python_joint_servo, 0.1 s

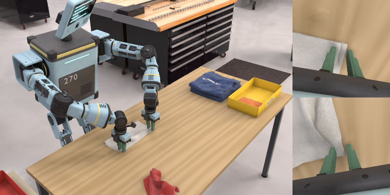R joints 91 9 -111 67 -89 66 -31, 503 -49 21, -2 0 -100, 100 1 -2, 24. L joints 99 29 -124 83 93 -56 -36, 493 208 22, 0 1 -100, 100 1 0, 24. Torso joints 505. Base. Camera 1522 -909 1138, -59 62 -51, 73 68 -2
right.servo_j([1.581, 0.151, -1.946, 1.162, -1.559, 1.146, -0.539])
right.gripper.move(0.024)
left.servo_j([1.728, 0.512, -2.157, 1.451, 1.621, -0.979, -0.633])
left.gripper.move(0.024)
torso.move(0.505)
base.move(0.000, 0.000, 0.000)

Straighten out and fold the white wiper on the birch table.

right.servo_j([1.569, 0.114, -1.931, 1.056, -1.543, 1.156, -0.608])
left.servo_j([1.710, 0.485, -2.130, 1.364, 1.650, -0.998, -0.696])
